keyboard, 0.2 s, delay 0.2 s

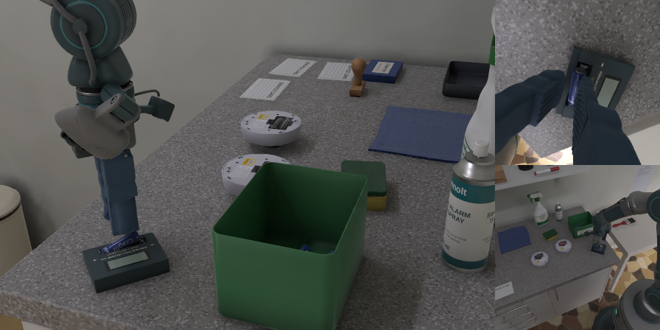R -167 394 629, 1 100 -6, 42 -6 -90, 14. Camera 443, -1 45 89, 100 3 0

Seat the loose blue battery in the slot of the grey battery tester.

-
